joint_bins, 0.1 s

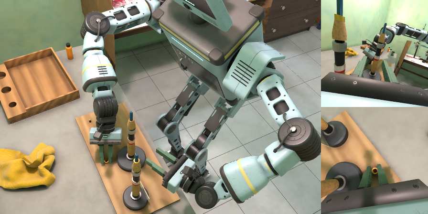R joints 127 7 -119 79 -91 36 -154, 606 63 26, 32 39 -87, 78 -63 1, 17. L joints -36 122 31 97 -141 -60 -138, 523 230 171, 19 -98 0, -98 -19 -1, 44. Torso joints 359. Base. Camera 920 620 1061, -47 -46 -75, -75 66 7

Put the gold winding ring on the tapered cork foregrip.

130 129 129 129 129 130 128 0 128 128 128 128 128 128 128 101 128 128 128 128
